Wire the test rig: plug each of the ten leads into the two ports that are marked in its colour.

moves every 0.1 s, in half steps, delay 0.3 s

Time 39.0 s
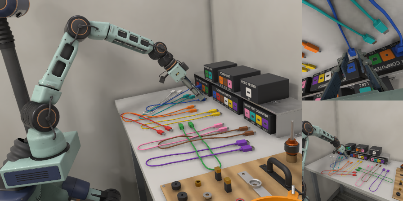C518 R546605556559581497504501600028e430511530

hold
R500500500
hold
hold
hold
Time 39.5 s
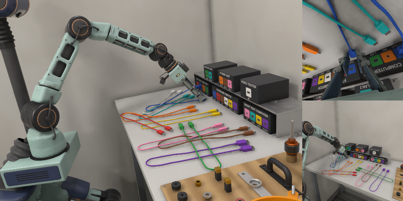C518 R547605556559581497504501600019e430511530

R500498500
R495480497500492500500
R492462492500482500500
R493466477500474502500
R496482464500470502500
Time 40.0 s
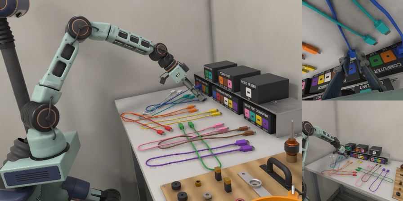C518 R546604556559581498502501600019e430510528

R497496458502472500500
R495502460500478500500
R499504476500488500500
R500502492
hold
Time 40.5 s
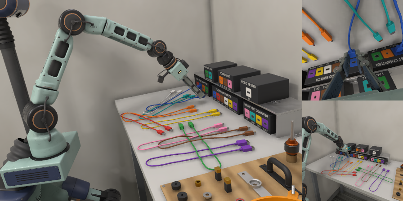C518 R544599547557581512478500598019e430503512

hold
R526498506
R548498512
R545502510
R532500507
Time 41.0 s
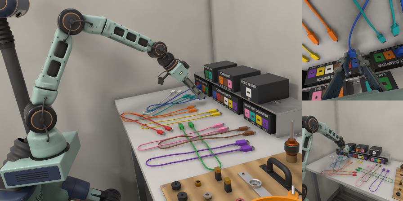C518 R548599547557581513477500597019e432504511

R526498506
R526500506
R524500507
R528500508
R526500506
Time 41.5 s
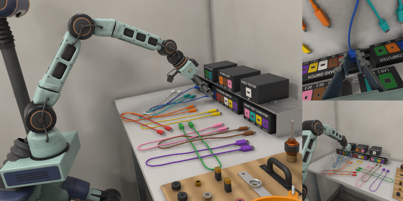C518 R555599548556582513477500597019e439509512

hold
hold
R509500502
R500500500501500494510
R500500500501500496506
R500500500
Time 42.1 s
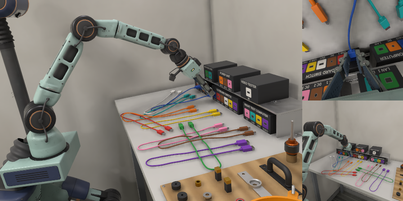C518 R557599549555582513477500597019e440510513

hold
hold
hold
Re505500485
Re509500475
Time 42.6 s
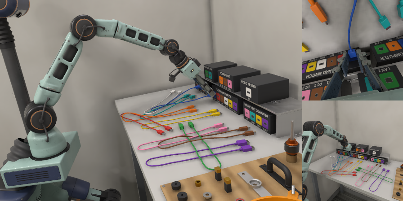C518 R557599549557581513477500597025e440510513

R500498498e508500474
R489482498e495490479
R478460495
R458440487500502500500
R441438474498508500500
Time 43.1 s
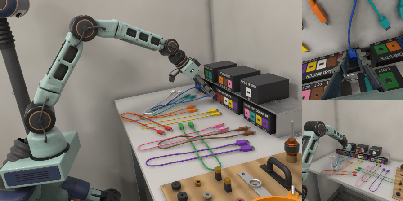C518 R556598548557581513477500597025e440509508

R431456458500518500500
R430484442500528502500
R435506431500534502500
R442514433500536500500
R447516438498536500500
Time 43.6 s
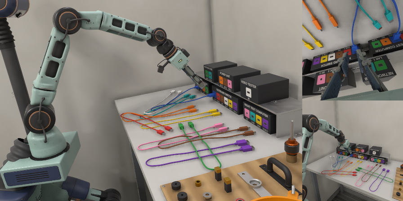C518 R540586540558581506489500599025e423499504

R450514442498536502500
R452514443498538502500
R455514445500536502500
R453514445500536500500
R453512445498536500500
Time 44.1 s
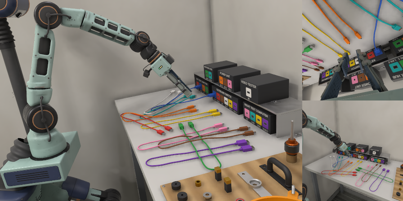C518 R527589525558581489519500598025e411495503

R453512445498536502500
R452512443500536502500
R450514442500536500500
R448514440498536500500
R442516435498536502500
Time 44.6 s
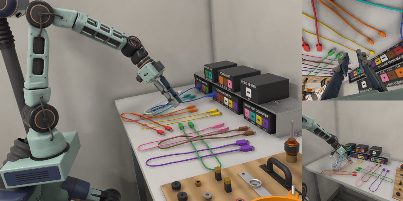C518 R514592509551581470551500586025e406493501

R439516430500534502500
R445516437500528500500
R458512452500518500500
R475506471498510502500
hold
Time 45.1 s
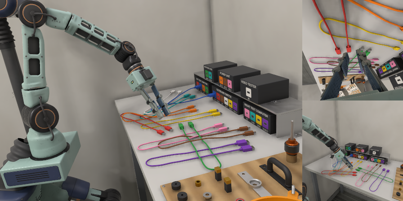C518 R498596492539581455576500565025e401492497

R500500500500502500500
hold
hold
hold
hold
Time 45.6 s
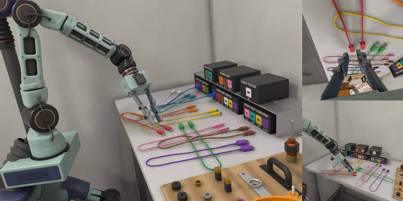C518 R494597487535581453580500560025e400491495

R505512495500504500500
R510526488500508500500
R509530486
R506526490500502500500
R505520493
R505516495
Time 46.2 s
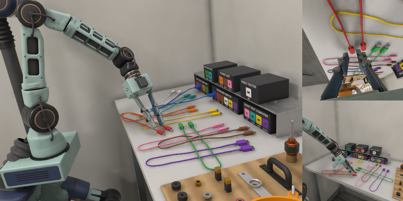C518 R495602485534581451582500557025e404492498

R502508498500500500500
hold
hold
R500500500500500500475
hold
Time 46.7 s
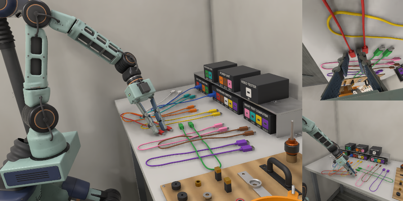C518 R496605484533581451582500557025e406493500

hold
hold
hold
hold
R500496502
R504474509
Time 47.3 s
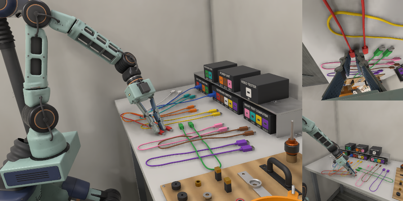C518 R496605484533581451582500557015e406493500

R508454525500498500500
R518462560500492500500
R529484592500482500500
R535496609498474500500
R534496607500468500500
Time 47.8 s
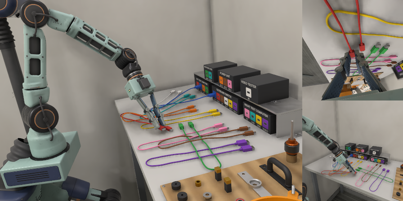C518 R498598490535581452581500559015e405492499

R535498609502464500500
R534498605502462500500
R531496600502460500500
R529496594502460500500
R529496592502460498500
